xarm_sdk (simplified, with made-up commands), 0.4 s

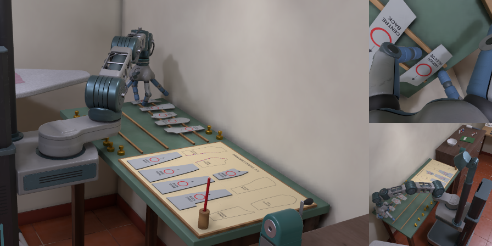R 569 436 10, 0 0 -100, 1 100 0, 51, tips 0 -35 157, 124 0 138, 0 35 157, -124 0 138. Base. Camera -473 -1566 770, 50 79 -35, 86 -51 7
arm.set_servo_cartesian([569.0, 436.5, 9.6, -179.9, -0.1, 179.6])
arm.set_gripper_position(270)
arm.move_thumb(0.0, -35.0, 157.2)
arm.move_index(124.3, 0.0, 137.9)
arm.move_middle(0.0, 35.0, 157.1)
arm.move_ring(-124.4, 0.0, 137.8)
base.move(0.0, 0.0, 0.0)

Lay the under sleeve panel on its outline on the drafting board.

arm.set_servo_cartesian([569.3, 436.1, 9.2, -180.0, -0.1, 179.6])
arm.set_gripper_position(221)
arm.move_thumb(0.0, -29.3, 157.2)
arm.move_index(124.3, 0.0, 138.1)
arm.move_middle(0.0, 29.8, 157.1)
arm.move_ring(-124.5, 0.0, 138.0)
